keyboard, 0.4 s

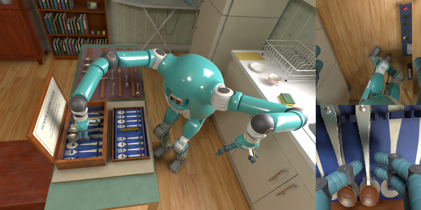R -289 864 562, -3 100 0, 13 0 -99, 16, tips 0 -17 145, 12 16 146, -12 16 147. L 411 729 407, 1 100 1, -99 1 12, 126, tips 0 75 145, 12 -74 147, -12 -74 147. Base. Camera 914, 7 73 68, 100 -10 0

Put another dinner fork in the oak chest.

R> a2 r75 w9 e2 x1
